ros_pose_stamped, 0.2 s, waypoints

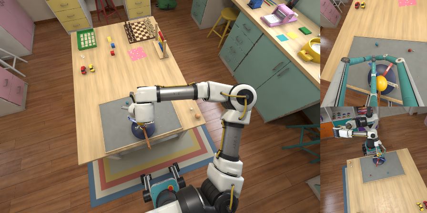R 620 45 215, 53 24 -81, -24 -88 -42, 11, tips 0 -11 199, 10 6 199, -11 6 200. Base. Camera 263 -24 927, 40 -13 -91, -31 -95 0
pose: {position: {x: 0.6204, y: 0.0448, z: 0.2153}, orientation: {x: -0.935, y: 0.176, z: -0.252, w: 0.177}}
gripper: {position: 0.0112}
thumb: {thumb_x: 0.0000, thumb_y: -0.0114, thumb_z: 0.1991}
index: {index_x: 0.0102, index_y: 0.0064, index_z: 0.1991}
middle: {middle_x: -0.0110, middle_y: 0.0062, middle_z: 0.1997}
base: {forward: 0.0000, left: 0.0000, turn_left: 0.000}

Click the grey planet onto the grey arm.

pose: {position: {x: 0.6070, y: 0.0470, z: 0.2154}, orientation: {x: -0.952, y: -0.013, z: -0.286, w: 0.105}}
gripper: {position: 0.0000}
thumb: {thumb_x: 0.0000, thumb_y: -0.0037, thumb_z: 0.1965}
index: {index_x: 0.0003, index_y: 0.0006, index_z: 0.1951}
middle: {middle_x: 0.0005, middle_y: -0.0014, middle_z: 0.1954}
base: {forward: 0.0000, left: 0.0001, turn_left: 0.000}
